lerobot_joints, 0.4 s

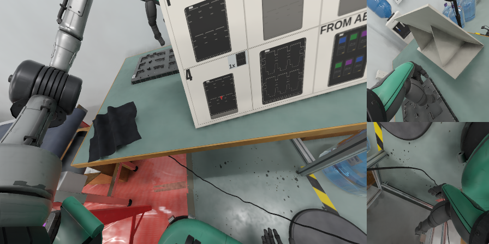R joints -23 16 -10 97 -25 19 -153, 316 -164 330, 92 38 10, 5 14 -99, 96, tips 15 -12 123, 21 106 124, 4 106 125, -13 107 122, -28 104 102. L joints 118 50 -53 68 106 -99 -49, 657 282 847, -1 0 -100, -28 96 0, 33, tips 15 -14 124, 14 -79 125, 6 -44 74, -10 -40 66, -22 -39 60. Torso joints 8. Base. Head 28 26. Camera 296 40 981, 46 42 -78, 40 -88 -24
{"right_j1.pos": -23.3, "right_j2.pos": 15.6, "right_j3.pos": -9.9, "right_j4.pos": 96.6, "right_j5.pos": -24.8, "right_j6.pos": 18.9, "right_j7.pos": -152.6, "right_grip.pos": 100, "right_thumb_x.pos": 15.0, "right_thumb_y.pos": -12.1, "right_thumb_z.pos": 123.1, "right_index_x.pos": 21.1, "right_index_y.pos": 105.7, "right_index_z.pos": 124.2, "right_middle_x.pos": 4.0, "right_middle_y.pos": 106.4, "right_middle_z.pos": 125.3, "right_ring_x.pos": -12.5, "right_ring_y.pos": 106.7, "right_ring_z.pos": 121.6, "right_little_x.pos": -28.1, "right_little_y.pos": 104.4, "right_little_z.pos": 102.2, "left_j1.pos": 117.5, "left_j2.pos": 49.5, "left_j3.pos": -53.4, "left_j4.pos": 67.9, "left_j5.pos": 106.1, "left_j6.pos": -99.2, "left_j7.pos": -49.0, "left_grip.pos": 34, "left_thumb_x.pos": 15.4, "left_thumb_y.pos": -13.9, "left_thumb_z.pos": 124.5, "left_index_x.pos": 14.4, "left_index_y.pos": -79.3, "left_index_z.pos": 125.3, "left_middle_x.pos": 6.4, "left_middle_y.pos": -43.9, "left_middle_z.pos": 73.7, "left_ring_x.pos": -9.8, "left_ring_y.pos": -40.3, "left_ring_z.pos": 65.8, "left_little_x.pos": -21.7, "left_little_y.pos": -39.2, "left_little_z.pos": 59.6, "t1.pos": 7.6, "forward.pos": 0.0, "left.pos": 0.0, "turn_left.pos": 0.0, "pan.pos": 28.0, "tilt.pos": 25.9}

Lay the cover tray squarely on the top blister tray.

{"right_j1.pos": -23.3, "right_j2.pos": 15.6, "right_j3.pos": -9.9, "right_j4.pos": 96.6, "right_j5.pos": -24.8, "right_j6.pos": 19.0, "right_j7.pos": -152.7, "right_grip.pos": 100, "right_thumb_x.pos": 14.9, "right_thumb_y.pos": -12.0, "right_thumb_z.pos": 123.1, "right_index_x.pos": 21.1, "right_index_y.pos": 105.6, "right_index_z.pos": 124.3, "right_middle_x.pos": 3.9, "right_middle_y.pos": 106.3, "right_middle_z.pos": 125.3, "right_ring_x.pos": -12.6, "right_ring_y.pos": 106.7, "right_ring_z.pos": 121.6, "right_little_x.pos": -28.2, "right_little_y.pos": 104.3, "right_little_z.pos": 102.2, "left_j1.pos": 117.5, "left_j2.pos": 49.7, "left_j3.pos": -53.3, "left_j4.pos": 68.2, "left_j5.pos": 106.2, "left_j6.pos": -99.2, "left_j7.pos": -48.8, "left_grip.pos": 34, "left_thumb_x.pos": 15.4, "left_thumb_y.pos": -14.1, "left_thumb_z.pos": 124.4, "left_index_x.pos": 14.4, "left_index_y.pos": -79.4, "left_index_z.pos": 125.3, "left_middle_x.pos": 6.4, "left_middle_y.pos": -43.9, "left_middle_z.pos": 73.8, "left_ring_x.pos": -9.9, "left_ring_y.pos": -39.9, "left_ring_z.pos": 65.7, "left_little_x.pos": -21.3, "left_little_y.pos": -39.2, "left_little_z.pos": 58.9, "t1.pos": 7.6, "forward.pos": 39.0, "left.pos": 9.6, "turn_left.pos": -2.4, "pan.pos": 28.0, "tilt.pos": 25.9}
